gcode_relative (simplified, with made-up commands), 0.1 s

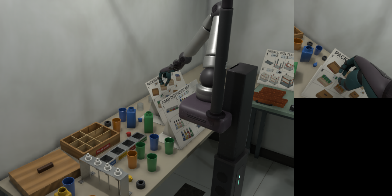R 462 -137 262, 11 1 -99, 99 5 11, 12, tips 15 34 124, 24 61 126, 7 60 125, -10 40 66, -22 40 59. Base. Camera -637 1313 1026, 59 -69 -43, -76 -65 0

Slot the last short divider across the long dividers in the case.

G91 G1 X-4.4 Y-18.8 Z0.0 A0.0 B0.0 C-4.1 S12.1
